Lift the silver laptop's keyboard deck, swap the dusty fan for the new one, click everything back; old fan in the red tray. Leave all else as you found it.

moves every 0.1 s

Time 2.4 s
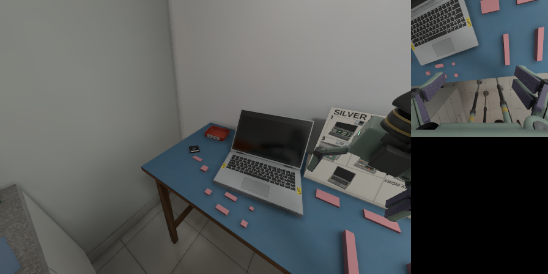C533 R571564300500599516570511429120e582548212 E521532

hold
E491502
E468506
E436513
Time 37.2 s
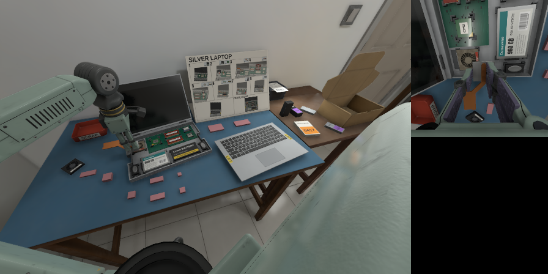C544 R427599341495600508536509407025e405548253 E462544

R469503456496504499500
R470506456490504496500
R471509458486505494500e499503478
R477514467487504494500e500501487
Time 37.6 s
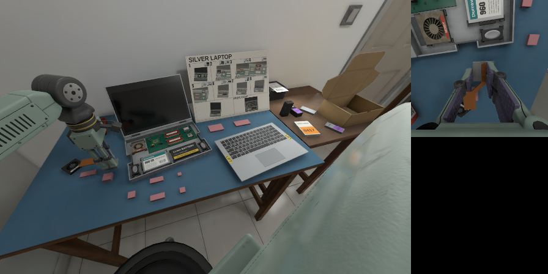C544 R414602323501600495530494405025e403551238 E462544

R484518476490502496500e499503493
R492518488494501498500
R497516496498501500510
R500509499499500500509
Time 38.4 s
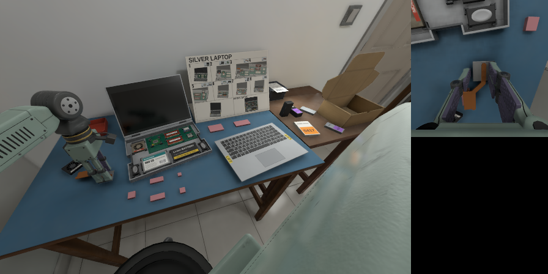C544 R411610318504599488528487405035e402554235 E462544

R501492501
R502484503501500501530
R505481511504498502500
R509484520507497503500
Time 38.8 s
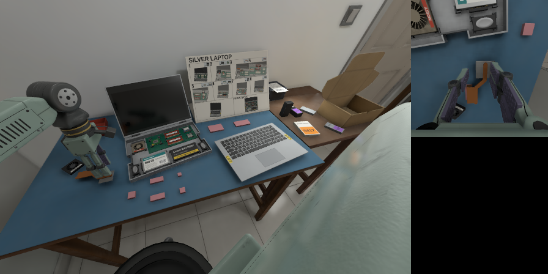C544 R413604321502600491530491405045e403552236 E462544

R515489531509496504500
R519493539511495505500
R520497541508494504500
R520500541505494501500
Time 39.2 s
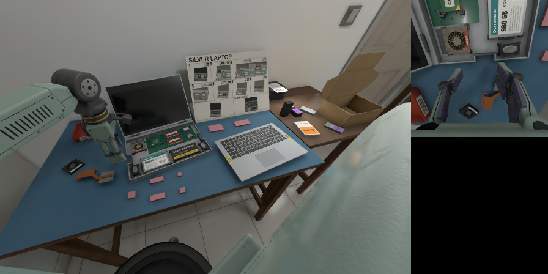C544 R420601337496600503537504407065e404549245 E462544

R520504541501494499500
R518508536498495497500
R514511528497496497500
R508512517498497498500
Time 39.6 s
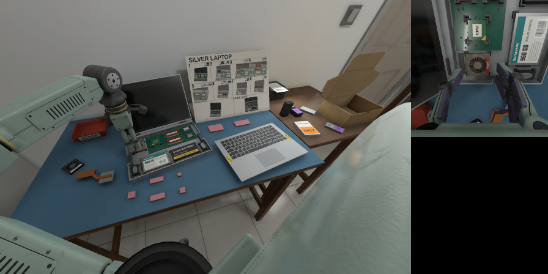C544 R427605351500600500544500410065e406549262 E462544

R503508507
hold
hold
hold
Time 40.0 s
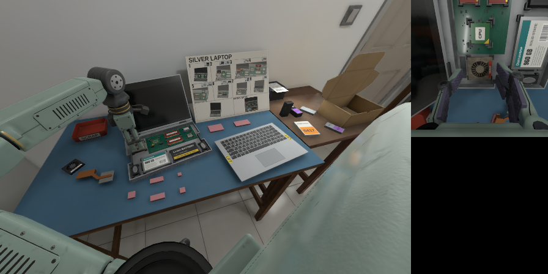C544 R428606352500600500544500410065e406550264 E462544

R500506499
R499512499
R499514499
R500510500
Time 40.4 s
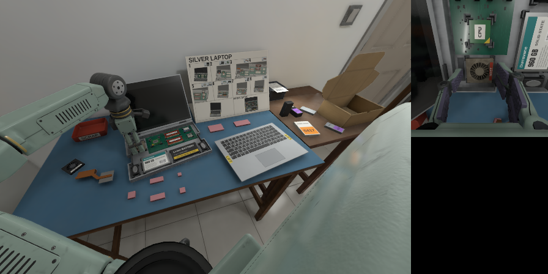C544 R427611352500600500544500410065e406552264 E462544

R500505500
R500502500
hold
R500500500500500500484
hold
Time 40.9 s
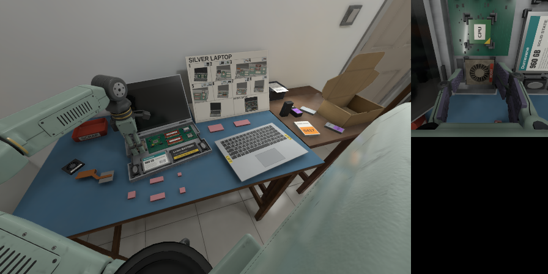C544 R427612352500600500544500410065e405553264 E462544

hold
hold
hold
hold
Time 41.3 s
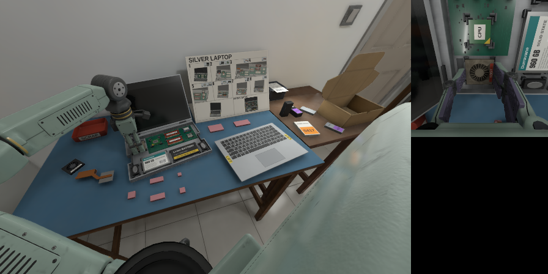C544 R427611352500600500544500410053e405553264 E462544

hold
R500501500500500500494
R500499500
R500495500
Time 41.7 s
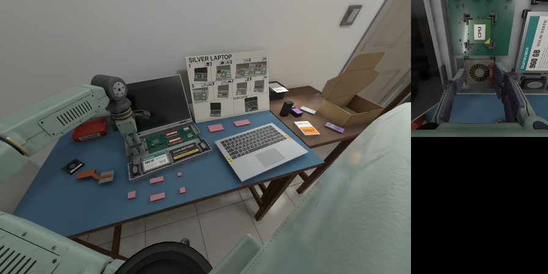C544 R427611352500600500544500410052e405553264 E462544

R500490500
R500487500
R500490500
R500494500
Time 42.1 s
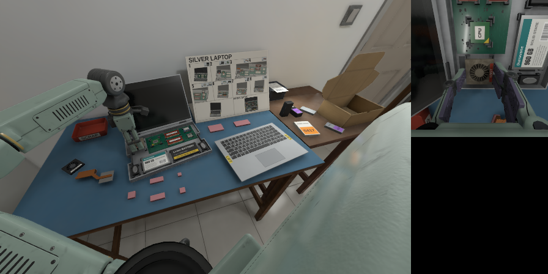C544 R427607352500600500544500410052e406551264 E462544

hold
R500500500
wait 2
R491494497501498501500
R481488494502494501500
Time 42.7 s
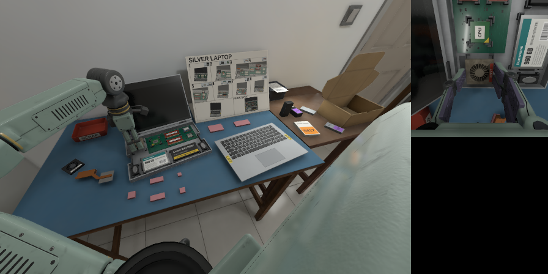C544 R426606351500600501545501411052e406550263 E462544

R473486493504489502500
R470490493506485503500
R467493495507482503500e494507479
R467494496507482503500e494511483
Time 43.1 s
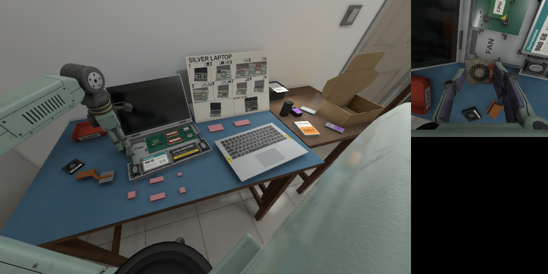C544 R414601348495600508562509422052e404550254 E462544

R467495498507481503500
R467495500507481503500
R466495503506481502500
R467496507506482502500
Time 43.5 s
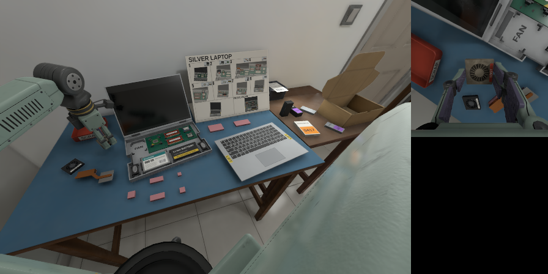C544 R399599348489598515581518444052e404550249 E462544

R466495511506481502500
R466495514507481501500
R465496519506481500500
R465498525506481500500
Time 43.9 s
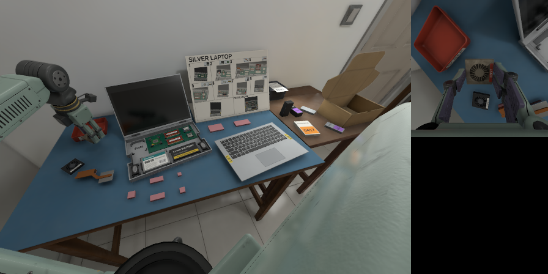C544 R385597354483597520593523470052e404551253 E462544

R465497533506481499500
R465498537505481498500
R465499541505481498500
R467501541505482498500
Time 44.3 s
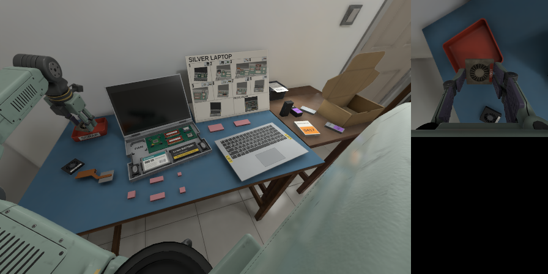C544 R369596369481596521598520499052e407553271 E462544

R476505531504487499500
R485508519503492500500
R493507509
R498503503501499500500
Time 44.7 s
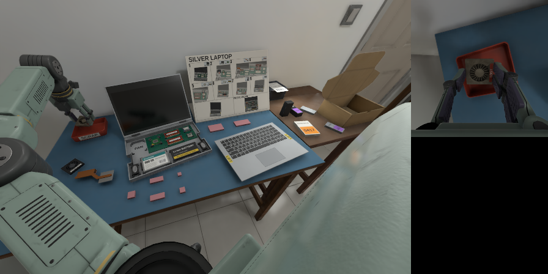C544 R362599378479595522597519513052e412557283 E462544

hold
hold
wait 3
R501499501
hold
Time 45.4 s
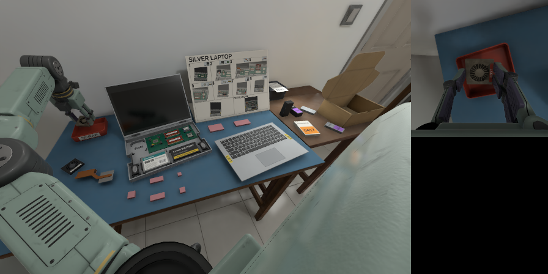C544 R362599378479595523597518513052e412557283 E462544

hold
hold
R501508497497500497500
R503516495493499494500
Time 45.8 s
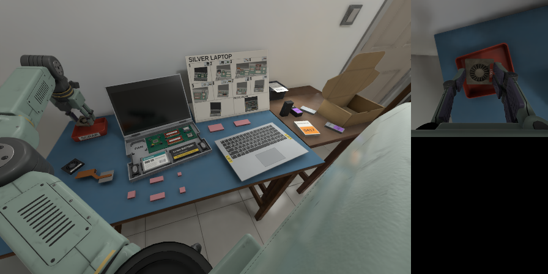C544 R362599378481596521598517513052e412557284 E462544

R503522494491499492500
R504523494490499491500
R503520495493499493500
R502514498496499497510
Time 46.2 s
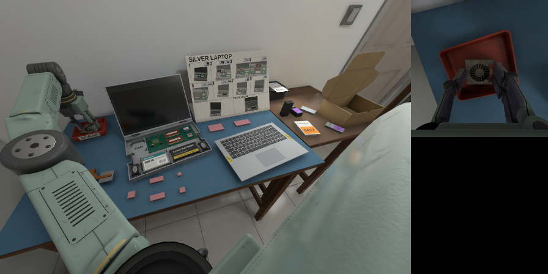C544 R364609375492599509599507513052e418563295 E462544

R500506499499500500508
R501502500
R500501500500500500500
R500500500
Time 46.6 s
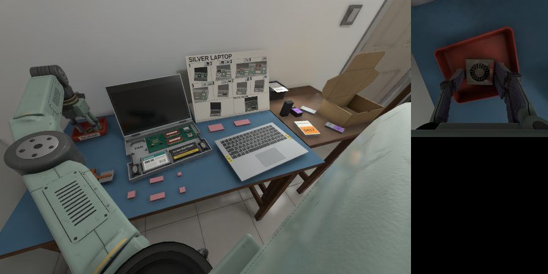C544 R364610375492599508599507513060e418563296 E462544

hold
hold
hold
hold
R500491500
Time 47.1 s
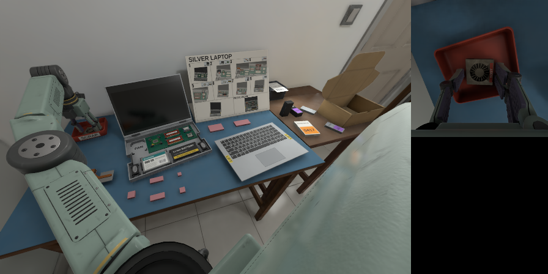C544 R364610375493599508599506513060e418563296 E462544

R500482500
R501477499
R501479495500501500504
R502483484499505500500
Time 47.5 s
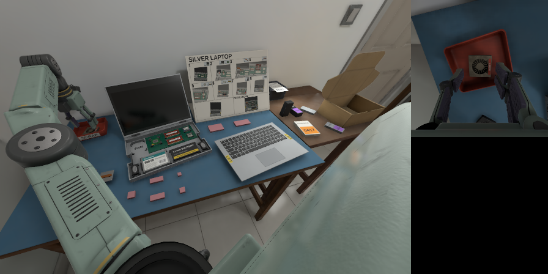C544 R364601374492599508599507511063e420560297 E462544

R505486471498510500500
R508490459497513500500
R510493453497515499500
R511497449497517498500
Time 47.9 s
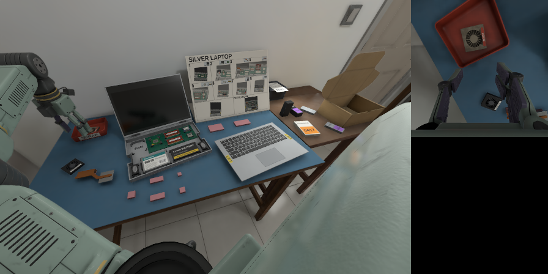C544 R368597357493600506599507491064e408555275 E462544

R510499449497517497500
R510502448496517497500
R510505450496516497500
R510511456496514497500
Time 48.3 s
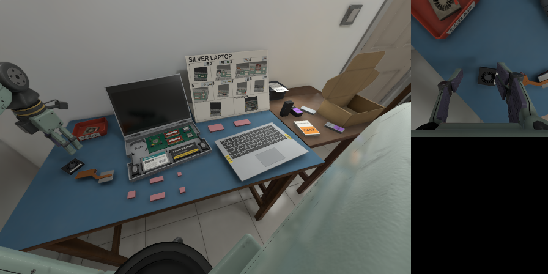C544 R372598336497600503595504468064e403553252 E462544

R508516464497512497500
R505520476498508497500
R502520488499504498500
R501513495499502499500
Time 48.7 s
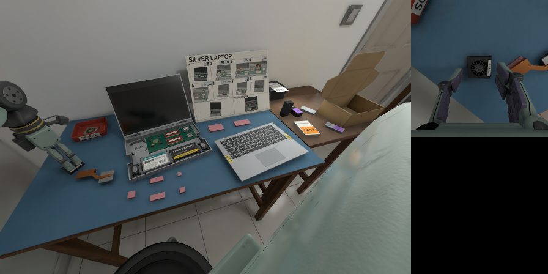C544 R374606327500600500591500458064e401557241 E462544

R501504499
hold
hold
R499507501
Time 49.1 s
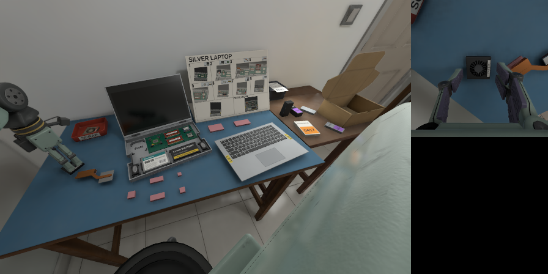C544 R374607327500600500591500458064e401557241 E462544

R499513501
R499514501
R499510501
hold
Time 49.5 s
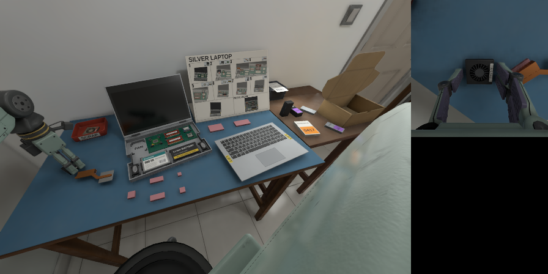C544 R374612327500600500591500458064e401560241 E462544

hold
R500500500500500500484
hold
hold
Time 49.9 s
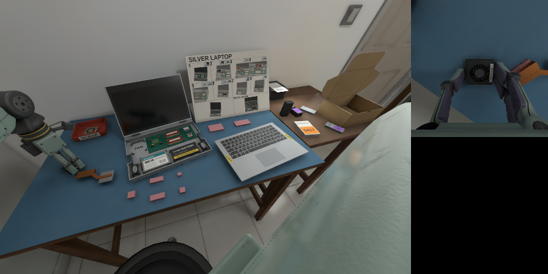C544 R374612327500600500591500458055e401560241 E462544

hold
hold
hold
R500500500500500500494
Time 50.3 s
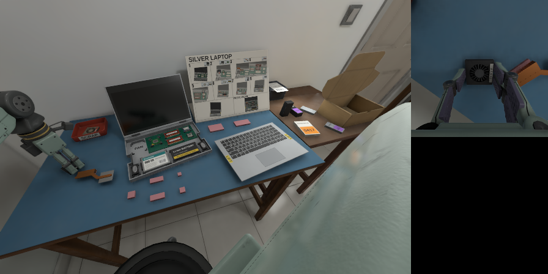C544 R374612327500600500591500458052e401560241 E462544

hold
hold
hold
hold
R501491500
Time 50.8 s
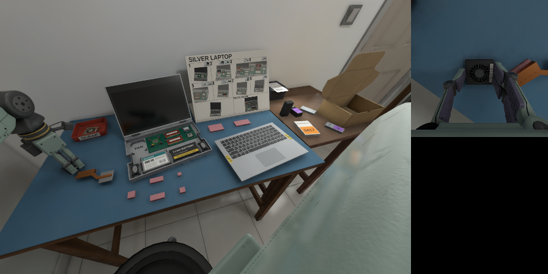C544 R374612327500600500591500458052e401560241 E462544

R502482501500501500500
R508477503501503501500
R516478507501506502500
R528481513502510503500
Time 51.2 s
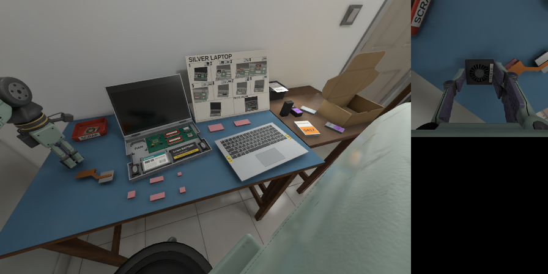C544 R379602329498600501588502452052e402556242 E462544

R539486518502514503500
R545492520502516502500
R547495522502517502500
R547498522501517501500
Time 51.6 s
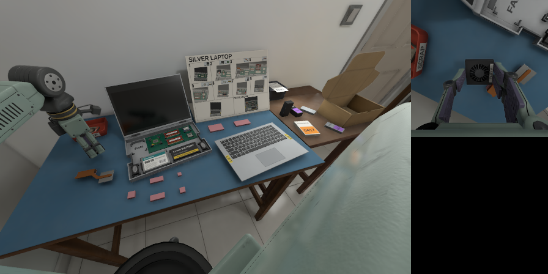C544 R398599338495600505574507433052e403553245 E462544

R546500521499517500500
R547502520498517498500
R547505520498517498500
R543508519497515498500
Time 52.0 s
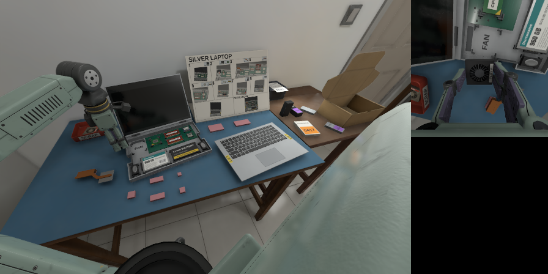C544 R417601347497600503556504417052e404553255 E462544

R539511517497514497500
R528513512497510497500
R515514506499506498500
R506510503
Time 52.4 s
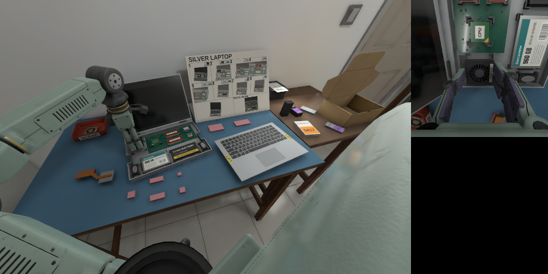C544 R427606352501600500544500410052e405555264 E462544

R502504501500500500500
hold
hold
hold
R499506500
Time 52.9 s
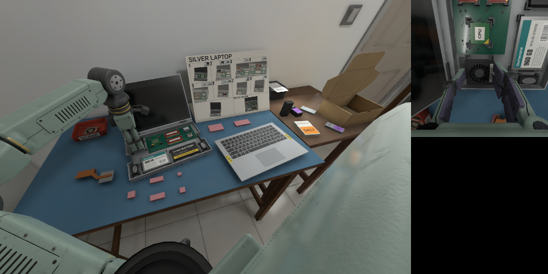C544 R428606352500600500545500411052e405556265 E462544

R499512500500501499500
R500513500
R500510500
hold
